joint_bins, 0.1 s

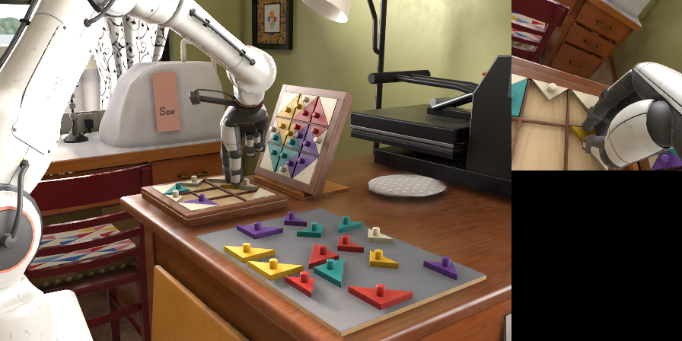R joints -31 29 86 27 46 -78, 593 450 50, 1 2 -100, 31 95 3, 2, tips 22 52 176, 34 76 177, 9 76 177, -15 61 80, -31 59 72. Torso joints 370. Camera 89 -664 371, 44 87 -24, 89 -45 0

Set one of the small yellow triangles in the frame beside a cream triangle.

128 127 129 128 128 128 11 128 126 128 128 129 128 128 129 128 128 128 128 128 128 128 128
